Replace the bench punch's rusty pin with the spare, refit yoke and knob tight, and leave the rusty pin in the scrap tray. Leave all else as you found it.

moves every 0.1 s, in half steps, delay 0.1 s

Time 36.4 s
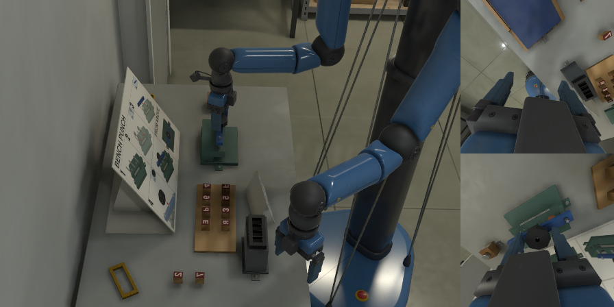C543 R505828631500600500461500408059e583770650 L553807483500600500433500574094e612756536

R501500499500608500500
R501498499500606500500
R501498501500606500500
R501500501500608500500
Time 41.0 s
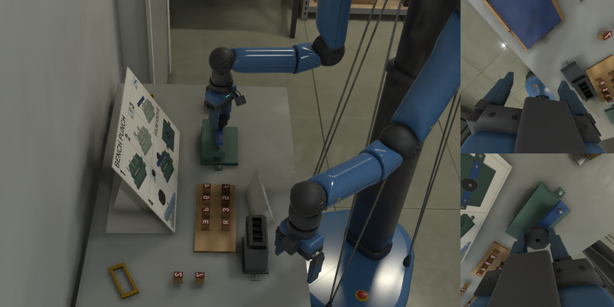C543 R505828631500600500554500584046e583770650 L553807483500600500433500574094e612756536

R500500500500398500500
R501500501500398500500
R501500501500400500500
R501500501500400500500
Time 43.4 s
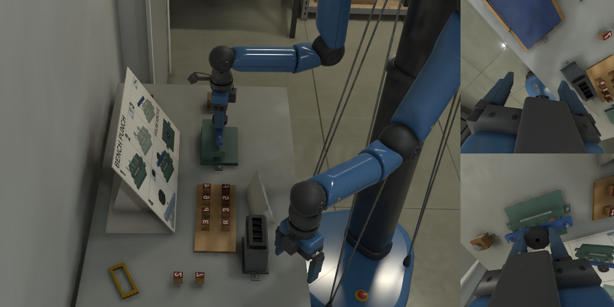C543 R506827631500600500489500401046e583770650 L553807483500600500433500574094e612756536

R499468501
R495462507500504500500
R491468516500510500500
R478486536500516500500
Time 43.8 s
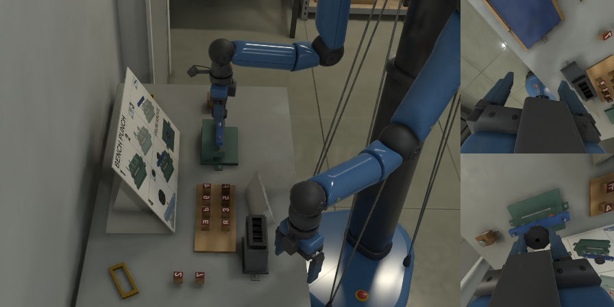C543 R505820632500600500487500401046e583770650 L553807483500600500433500574094e612756536

R466506555500522500500
R458526570501528499500
R450536579503532500500
R448542583501532501500
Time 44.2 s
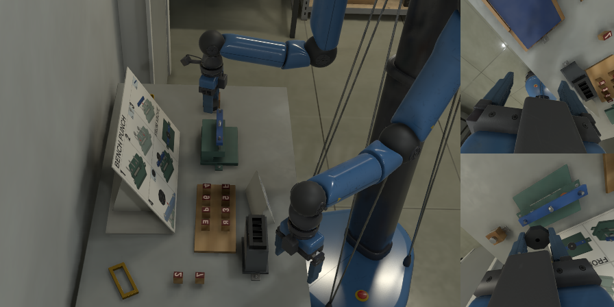C543 R497823645501600500469500405046e577770649 L553807483500600500433500574094e612756536

R450546582501532501500
R451548581501534501500
R451550581501534501500
R452554578501534501500
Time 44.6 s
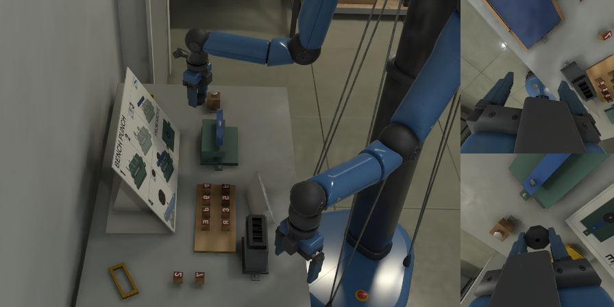C543 R486834664500600500445500416046e566769650 L553807483500600500433500574094e612756536

R456558571501532501500
R467558553501528501500
R478554533501522501500
R491542514
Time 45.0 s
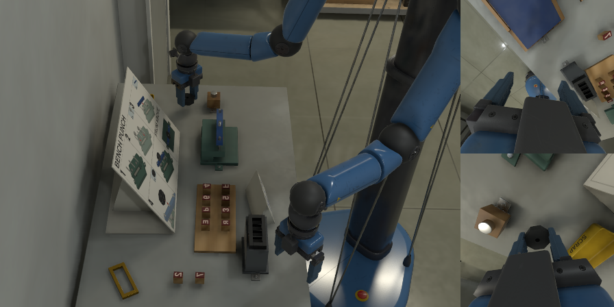C543 R477847678500600500428500431046e552767655 L552807483500600500433500574094e612756536

R498526504
R501512499500500500500
hold
hold
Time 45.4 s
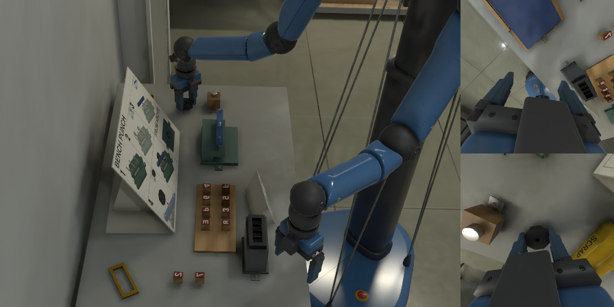C543 R477852679500600500426500433046e548765657 L553807483500600500433500574094e612756536

hold
R500500500500500500511
hold
hold
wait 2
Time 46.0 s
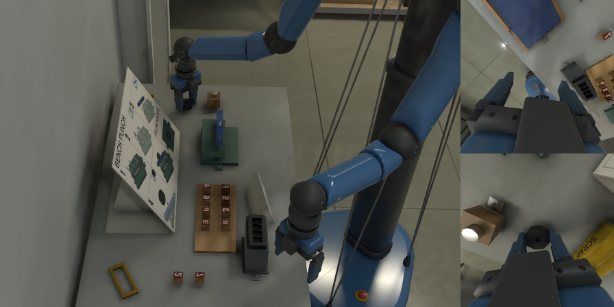C543 R477852679500600500426500433055e548765657 L553807483500600500433500574094e612756536

hold
R500496500
R500484500
R500468500500502500500
R504452496500508500500
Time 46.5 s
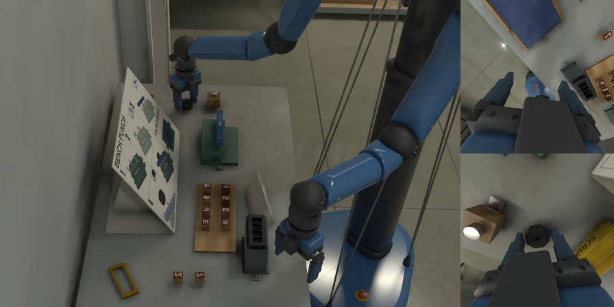C543 R476850679500600500426500433057e549765657 L552807483500600500433500574094e612756536

R509440486500516500500
R523438463500524500500
R538440440500530500500
R548450425500534500500
